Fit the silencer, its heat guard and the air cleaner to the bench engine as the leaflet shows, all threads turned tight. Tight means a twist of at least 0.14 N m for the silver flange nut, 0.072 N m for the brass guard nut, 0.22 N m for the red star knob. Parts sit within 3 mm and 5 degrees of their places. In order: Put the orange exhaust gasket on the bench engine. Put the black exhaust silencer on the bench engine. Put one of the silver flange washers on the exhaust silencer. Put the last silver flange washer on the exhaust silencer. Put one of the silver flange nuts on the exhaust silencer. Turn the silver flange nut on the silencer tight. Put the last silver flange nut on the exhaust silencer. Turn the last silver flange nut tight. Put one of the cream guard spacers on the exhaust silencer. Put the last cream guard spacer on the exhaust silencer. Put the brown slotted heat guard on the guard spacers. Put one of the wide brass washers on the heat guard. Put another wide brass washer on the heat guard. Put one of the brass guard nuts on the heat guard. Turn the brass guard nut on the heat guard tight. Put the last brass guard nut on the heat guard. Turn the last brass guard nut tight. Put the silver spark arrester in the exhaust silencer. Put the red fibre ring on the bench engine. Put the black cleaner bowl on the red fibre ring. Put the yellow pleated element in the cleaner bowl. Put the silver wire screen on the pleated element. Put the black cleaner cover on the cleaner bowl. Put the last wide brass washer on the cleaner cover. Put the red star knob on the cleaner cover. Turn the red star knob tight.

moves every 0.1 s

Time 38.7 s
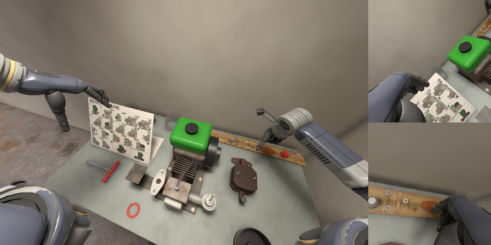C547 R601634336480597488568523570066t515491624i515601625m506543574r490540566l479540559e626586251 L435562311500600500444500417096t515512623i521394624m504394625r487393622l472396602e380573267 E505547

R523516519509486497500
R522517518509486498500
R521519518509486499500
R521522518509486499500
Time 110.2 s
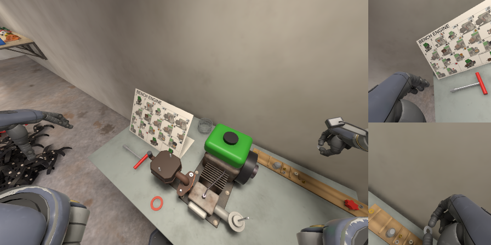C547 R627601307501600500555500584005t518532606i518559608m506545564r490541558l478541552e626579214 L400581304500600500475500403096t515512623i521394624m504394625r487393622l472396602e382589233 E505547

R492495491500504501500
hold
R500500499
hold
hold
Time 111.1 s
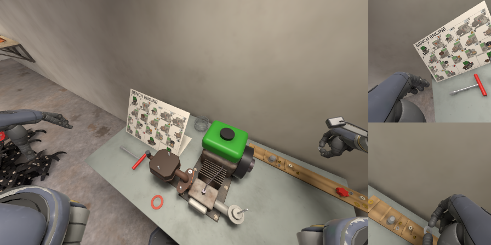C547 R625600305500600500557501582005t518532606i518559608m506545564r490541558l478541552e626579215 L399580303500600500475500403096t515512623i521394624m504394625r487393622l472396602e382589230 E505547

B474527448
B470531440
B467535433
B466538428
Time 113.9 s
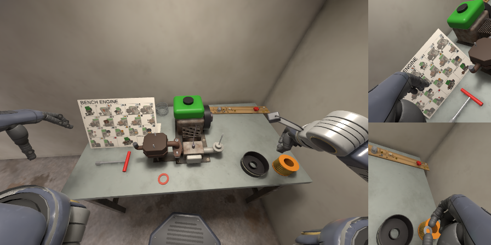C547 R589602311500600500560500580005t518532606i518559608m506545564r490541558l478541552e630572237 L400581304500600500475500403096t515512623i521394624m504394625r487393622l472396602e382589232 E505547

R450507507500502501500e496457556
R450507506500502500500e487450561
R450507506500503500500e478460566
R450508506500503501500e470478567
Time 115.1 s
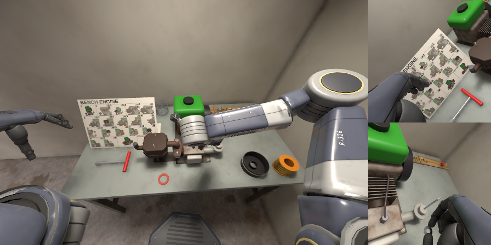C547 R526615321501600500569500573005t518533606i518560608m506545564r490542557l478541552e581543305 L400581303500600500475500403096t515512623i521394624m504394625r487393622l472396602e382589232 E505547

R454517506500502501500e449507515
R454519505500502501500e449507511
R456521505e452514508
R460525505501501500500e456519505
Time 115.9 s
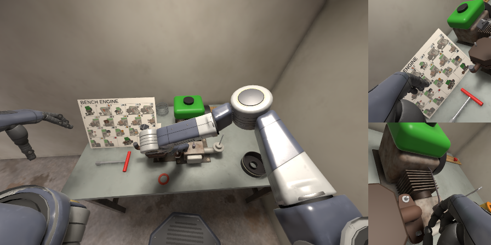C547 R494636325501600500572500569005t518533606i518560608m506545564r490542557l478541552e546556310 L400581303500600500475500403096t515512623i521394624m504394625r487393622l472396602e383589232 E505547

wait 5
R501500499
hold
hold
hold
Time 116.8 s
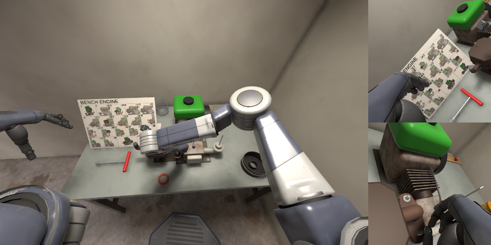C547 R494636325500600500572500569005t518533606i518560608m506545564r490542557l478541552e546556311 L400581303500600500475500403096t515512623i521394624m504394625r487393622l472396602e383589232 E505547

R503506500
R505512501
R504513501
R502510500
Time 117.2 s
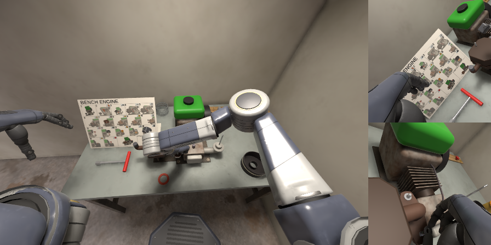C547 R495640326500600500572500569005t518533606i518560608m506545564r490542557l478541552e547559311 L400581303500600500475500403096t515512623i521394624m504394625r487393622l472396602e383589232 E505547

hold
hold
hold
R500501499501500501500
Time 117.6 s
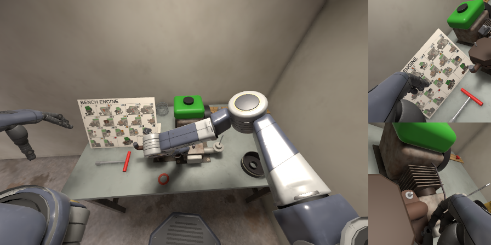C547 R495642326500600500572500569005t518533606i518560608m506545564r490542557l478541552e546560311 L400581303500600500475500403096t515512623i521394624m504394625r487393622l472396602e383589232 E505547

R500502499
R500503499
R501503499
R501504499
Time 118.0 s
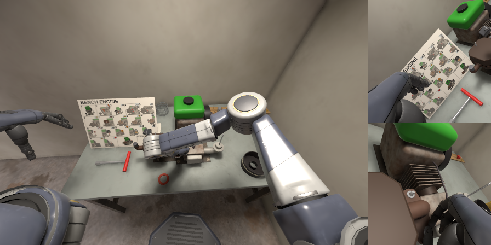C547 R495643326499600501572500569005t518533606i518560608m506545564r490542557l478541552e546561311 L400581303500600500475500403096t515512623i521394624m504394625r487393622l472396602e383589232 E505547

R501504499
R501503499e498500500
R501502499t500502499i501496498e496498499
Rt500501499i500498499e499501500
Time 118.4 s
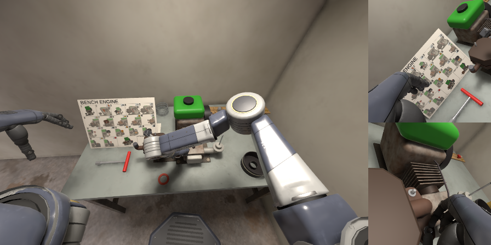C547 R495644326500600501572500569005t518533607i518559608m506545564r490542557l478541552e545560311 L400580303500600500475500403096t515512623i521394624m504394625r487393622l472396602e383589232 E505547

R501500499t500499500i500501500
Rt500498500i500502500
Rt500497501i500503500
R500499499t500498500i500504500m500499502r500499502l500500501
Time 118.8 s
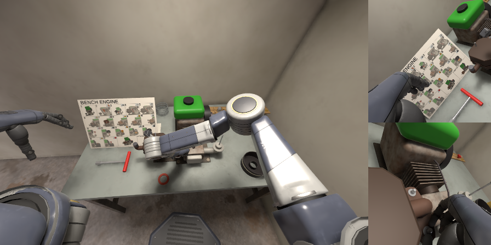C547 R495645326500600501572500569008t518530607i518562608m506545564r490542557l478541552e546562311 L400581303500600500475500403096t515512623i521394624m504394625r487393622l472396602e383589232 E505547

Rt500500499m500499505r500499504l501498503
Rt500501499i500501499m500500506l501497503
Rt500501500m500500506l501498503
Rm500500505r500500502l501499502
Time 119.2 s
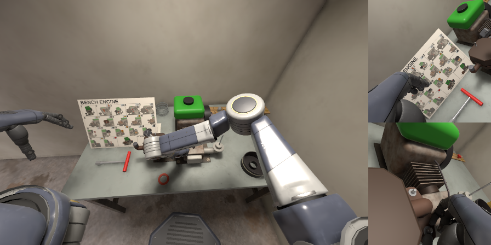C547 R495645326500600501572500569008t518531606i518563608m506544571r490541561l479538555e546562311 L400581303500600500475500403096t515512623i521394624m504394625r487393622l472396602e383589232 E505547

Rr500500502
R501497499r500500502l500500502
R501487499500499500500m500500501r500500502
R502475499r500500502e505484500
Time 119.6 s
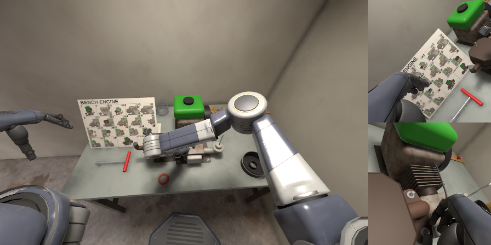C547 R495643326499600501572500570008t518531606i518563608m506544574r490541563l479538558e546561311 L400581303500600500475500403096t515512623i521394624m504394625r487393622l472396602e383589232 E505547

R505464501500498500500r500500502l500500501e508475499
R508457503500497500500e514471498
R514455506500497500500l501501501
R519457509500496500500r500499501
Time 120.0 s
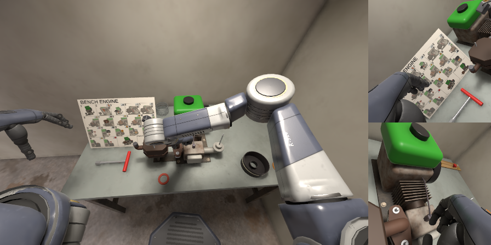C547 R498625328499600501569500572008t518531606i518563608m506544574r490541565l478538559e553548310 L400581303500600500475500403096t515512623i521394624m504394625r487393622l472396602e383589232 E505547

R524460512500496500500
R527463513500496500500e532474491
R530467515500495500500
R533470517500495499500
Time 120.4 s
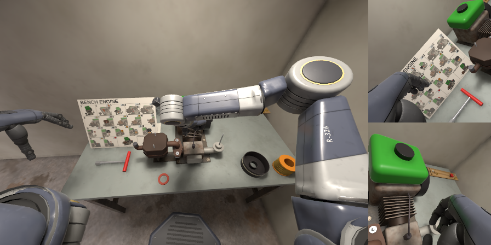C547 R512607335500600501563500578008t518531606i518563608m506544574r490540566l479539559e568537306 L400581303500600500475500403096t515512623i521394624m504394625r487393622l472396602e382589232 E505547

R536474518500496499500
R537477519500496500500e539498487
R538481520500496500500e538503487
R538487519500497500500e533501486
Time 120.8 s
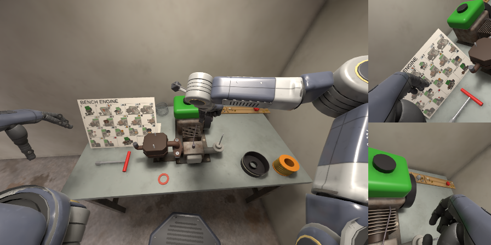C547 R528597344500600500558500581008t518531606i518563608m506544574r490540566l479539559e585535300 L400581303500600500475500403096t515512623i521394624m504394625r487393622l472396602e382589232 E505547

R533496516500498500500e526501487
R525504512500498500500e518503491
R513505506
R504501501
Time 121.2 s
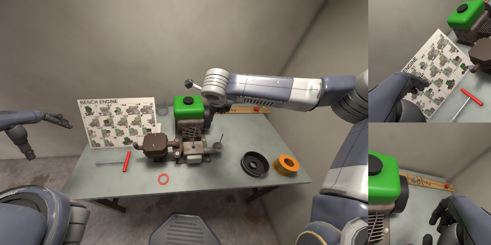C547 R536598349500600500556500583008t518531606i518563608m506544574r490540566l479539559e593536296 L400581303500600500475500403096t515512623i521394624m504394625r487393622l472396602e382589232 E505547

hold
hold
hold
Re502512504
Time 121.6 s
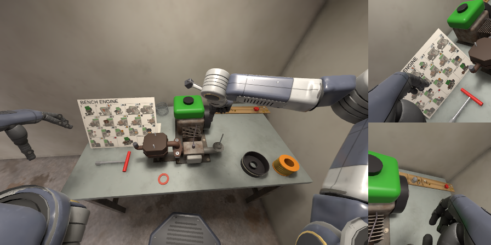C547 R536598349500600500556500583008t518531606i518563608m506544574r490540566l479539559e593536296 L400581303500600500475500403096t515512623i521394624m504394625r487393622l472396602e382589232 E505547

Re505523506
Re504527507
Re503521505
hold
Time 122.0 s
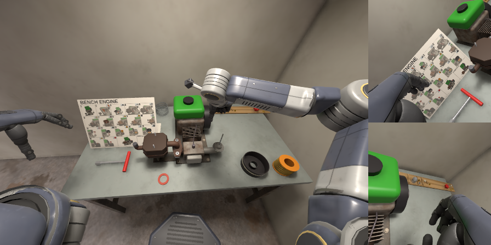C547 R536598349500600500556500583008t518531606i518563608m506544574r490540566l479539559e595545298 L400581303500600500475500403096t515512623i521394624m504394625r487393622l472396602e382589232 E505547

hold
hold
B502497501
B506489504
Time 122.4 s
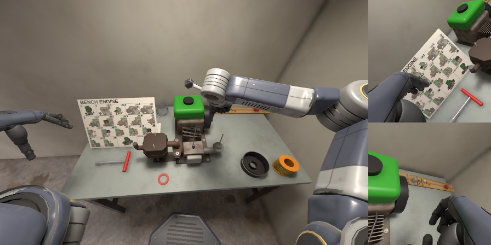C547 R537598349500600500556500583008t518531606i518563608m506544574r490540566l479539559e595546299 L400581303500600500475500403096t515512623i521394624m504394625r487393622l472396602e383589232 E505547

B513479507
B519469511
B524460514
B527453516
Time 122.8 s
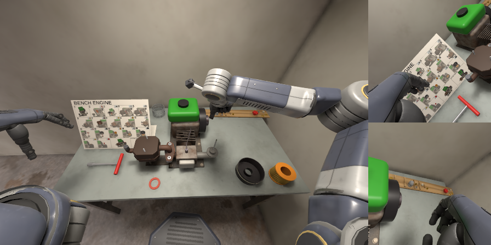C547 R537598349500600500556500583008t518531606i518563608m506544574r490540566l479539559e596546299 L401581304500600500475500403096t515512623i521394624m504394625r487393622l472396602e383589233 E505547

B530449517
B532447518
B532447519
B531449519
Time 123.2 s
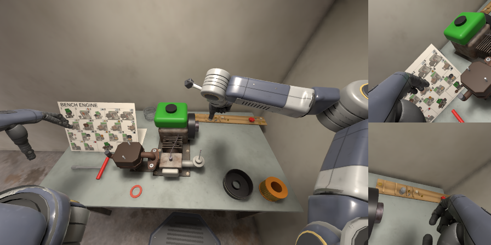C547 R536598349500600500556500583008t518531606i518563608m506544574r490540566l479539559e592546296 L400581303500600500475500403096t515512623i521394624m504394625r487393622l472396602e379589232 E505547

B529452517
B525457515
B521465512
B516474509
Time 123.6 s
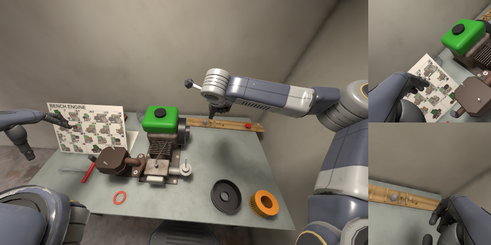C547 R536598349500600500556501583008t518531606i518563608m506544574r490540566l479539559e592546297 L399580303500600500475500403096t515512623i521394624m504394625r487393622l472396602e379589231 E505547

B510483506
hold
hold
hold
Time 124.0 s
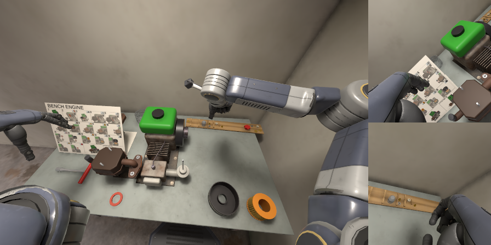C547 R536598349500600500556500583008t518531606i518563608m506544574r490540566l479539559e595546298 L400581303500600500475500403096t515512623i521394624m504394625r487393622l472396602e382589232 E505547

hold
hold
hold
hold
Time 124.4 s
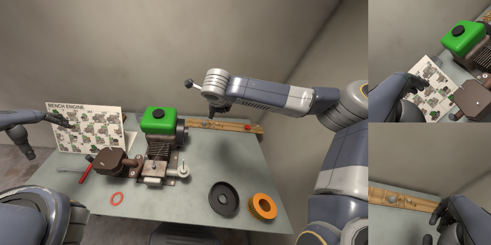C547 R536598349500600500556500583008t518531606i518563608m506544574r490540566l479539559e595546298 L400581303500600500475500403096t515512623i521394624m504394625r487393622l472396602e382589232 E505547

hold
hold
hold
R504506511501500501500t500498500i499502500
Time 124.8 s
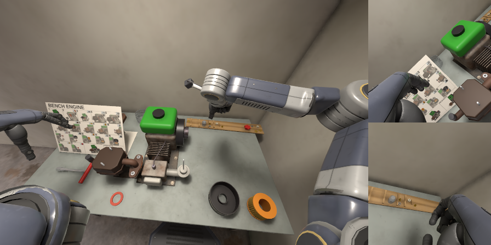C547 R536598350500600500556500583008t518531606i518563607m506544574r490540566l479539559e595546299 L400581303500600500475500403096t515512623i521394624m504394625r487393622l472396602e382589232 E505547

R508514523501500502500
R512524531502499503500
R512531535503499504500e505521501
R512535536504499505500e502523502
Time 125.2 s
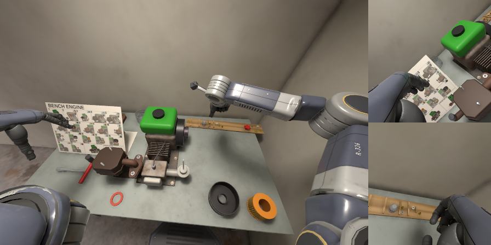C547 R541610364495600503555501583010t518529606i517565608m506544574r490540566l479539559e596553299 L400581303500600500475500403096t515512623i521394624m504394625r487393622l472396602e382589232 E505547

R511536535504499505500e502523501
R511538533504499506500e501526501
R511540531505499506500e500529500
R511542529505499506500e499528500
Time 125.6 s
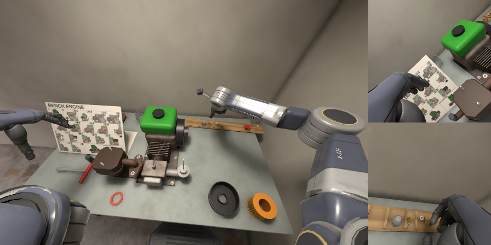C547 R545627379486599508554501584010t518529606i517565608m506544574r490540566l479539559e596564300 L400581303500600500475500403096t515512623i521394624m504394625r487393622l472396602e382589232 E505547

R510543527505499506500
R508545525504499506500
R507546522504499506500e490530500
R506548517504499505500e488528500
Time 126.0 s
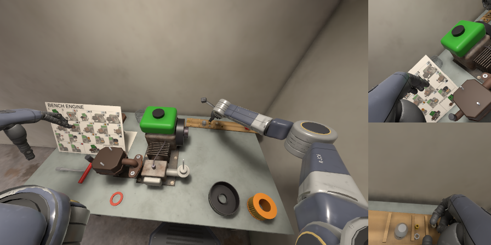C547 R548648390478597513552501585010t518529606i517565608m506544574r490540566l479539559e593577300 L400580303500600500475500403096t515512623i521394624m504394625r487393622l472396602e382589232 E505547

R505546512504499504500e487526500
R503539507503500503500
R502529503502500502500
R501516500
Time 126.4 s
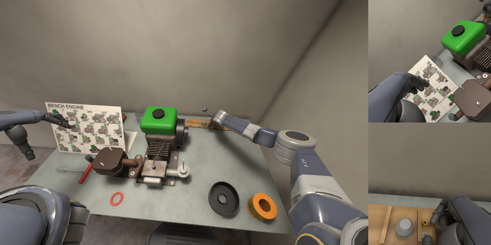C547 R549663393474595515552500586010t518529606i517565608m506544574r490540566l479539559e588587300 L400581303500600500475500403096t515512623i521394624m504394625r487393622l472396602e382589232 E505547

hold
hold
hold
R501505499501500501500
R502511498501501501500
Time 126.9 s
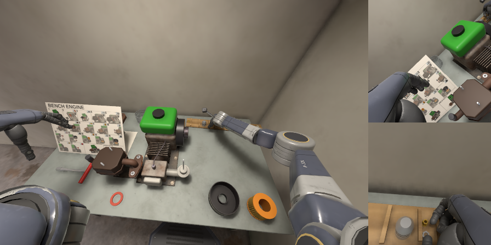C547 R549665394474595516552500586010t518529606i517565608m506544574r490540566l479539559e588589299 L400581303500600500475500403096t515512623i521394624m504394625r487393622l472396602e382589232 E505547

R502512498
R501510499
R501508499
R501506499
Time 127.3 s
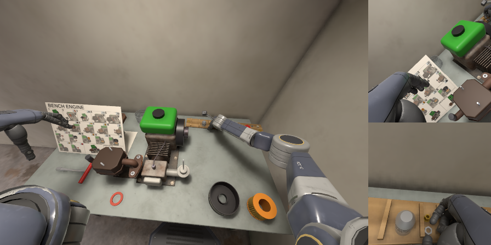C547 R549670393473595517552500585011t518529606i517565608m506544574r490540566l479539559e586591299 L400581303500600500475500403096t515512623i521394624m504394625r487393622l472396602e382589232 E505547

hold
hold
R501501499i501496500
hold
Ri501495500
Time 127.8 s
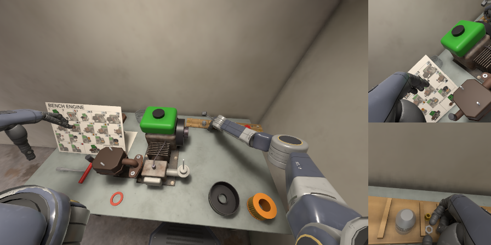C547 R549670394474595517552500585009t518529606i518563608m506544574r490540566l479539559e586592299 L400581303500600500475500403096t515512623i521394624m504394625r487393622l472396602e382589232 E505547

Ri500495500
Ri500496500
Rt500502500i500499500
Rt500506498i501497498m500500498r500501498l500500499
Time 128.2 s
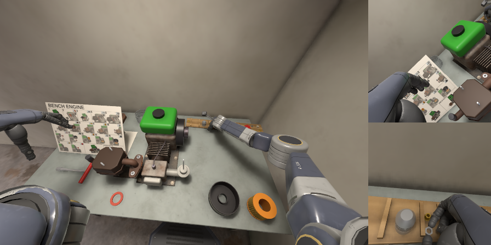C547 R549670394473595517552500585007t518529606i518558608m506544574r490540566l479539559e586592299 L400581303500600500475500403096t515512623i521394624m504394625r487393622l472396602e382589232 E505547

Rt500511496i501493495m500500497r500500497l500500497
Rt500511495i501492495r500500498l500500498
Rt500507497i501496497m500500499
Rt500501500i500502500m500500502r500500502l500500502
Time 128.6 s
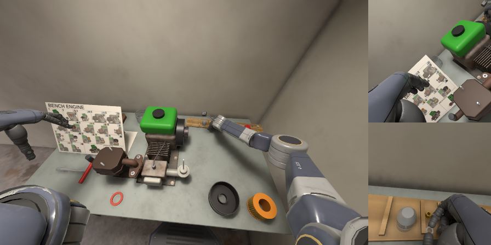C547 R549670393473595517552500585003t518533605i519557606m506544571r490540563l479539557e586592299 L400581303500600500475500403096t515512623i521394624m504394625r487393622l472396602e382589232 E505547

Rt499497501i499505501
Ri499506501r500500502
Rt499496501i499505501m500500501l500500501
Ri499504501
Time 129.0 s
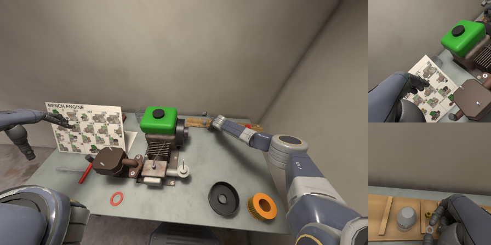C547 R549670394474595517552500585007t517531606i518563607m506544574r490540566l478539559e586592299 L400581303500600500475500403096t515512623i521394624m504394625r487393622l472396602e382589232 E505547

Rt500497501
hold
Rt500499501
Rt500504499i500496499m500500499r500500499l501500499
Rt501508497i502492497m500500497r500500497l501500497
R501501499t501508497
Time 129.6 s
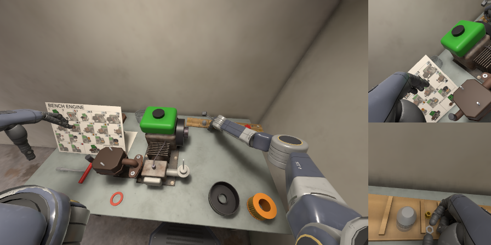C547 R549670393474595517552500585005t518533605i518561606m506544573r490540565l479539558e586592299 L400581303500600500475500403096t515512623i521394624m504394625r487393622l472396602e382589232 E505547

R502500499t501505499i501496499m500500497r500500497
Rt500499501i499501501m500500497r500500497l501501498
Rm500500497l501501498
Rt499499500m500500497r500501497l500500498
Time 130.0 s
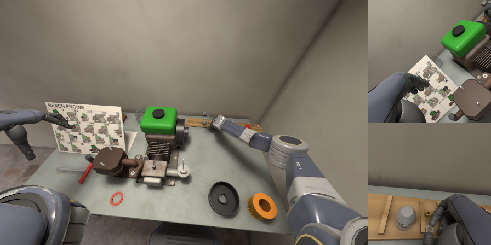C547 R550670393474595517552500585003t518534605i518560606m507544569r490540561l479540555e586592299 L400581303500600500475500403096t515512623i521394624m504394625r487393622l472396602e382589232 E505547

Rt499501500i500499500l500501499
Rr500501499
hold
Rm500500501r500501501l500500501
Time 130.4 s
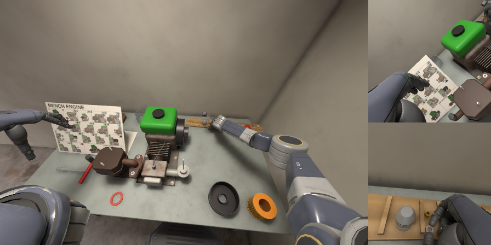C547 R550670393474595517552500585003t518534605i518560607m507544567r490541560l479541554e586592299 L400581303500600500475500403096t515512623i521394624m504394625r487393622l472396602e382589232 E505547

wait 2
Ri500499500m500500499r500500499l500500499
Rt500498500i500502500m500500499
Rt500497500i500503500
Rt500496501i500504500
hold
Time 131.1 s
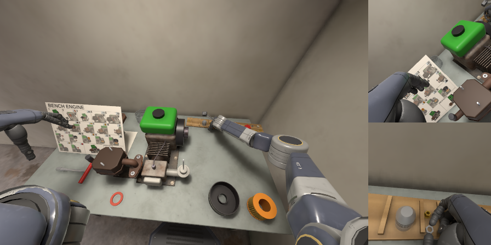C547 R550670393474595517552500585007t518532605i518563606m507544567r490541559l478541554e586592299 L400581303500600500475500403096t515512623i521394624m504394625r487393622l472396602e382589232 E505547

Rt500498500i499502500
Rt500498500
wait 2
R500492499498500498500
R500485499497500496500i500501501
